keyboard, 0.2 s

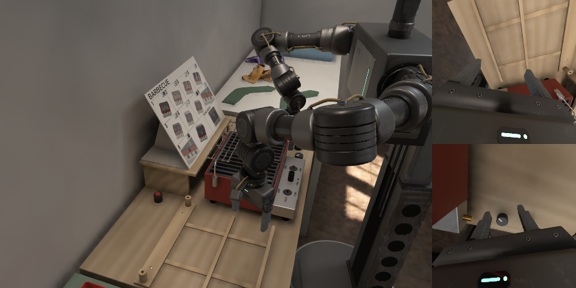R 322 785 1254, 1 100 0, -18 0 98, 56. L 103 670 692, 0 100 0, -68 0 73, 94. Base. Camera 859, 1 53 85, 100 -2 0

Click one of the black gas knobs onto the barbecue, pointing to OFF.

B -38 0 0.1
